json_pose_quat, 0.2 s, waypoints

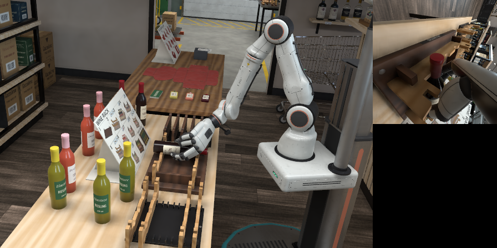R 540 -173 72, 79 -39 -47, 28 91 -30, 68, tips 22 21 177, 34 110 178, 9 110 178, -14 57 84, -32 59 76. Base. Camera 849 1362 897, -20 -89 -41, -98 19 6
{"arm": {"position": [0.540, -0.173, 0.072], "rotation": [0.475, 0.048, 0.855, -0.203], "gripper": 0.068, "thumb": [0.022, 0.021, 0.177], "index": [0.034, 0.110, 0.178], "middle": [0.009, 0.110, 0.178], "ring": [-0.014, 0.057, 0.084], "little": [-0.032, 0.059, 0.076]}, "base": [0.000, 0.000, 0.000]}

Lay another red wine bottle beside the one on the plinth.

{"arm": {"position": [0.540, -0.172, 0.073], "gripper": 0.067, "thumb": [0.021, 0.022, 0.177], "index": [0.033, 0.110, 0.178], "ring": [-0.014, 0.058, 0.087], "little": [-0.031, 0.056, 0.082]}}
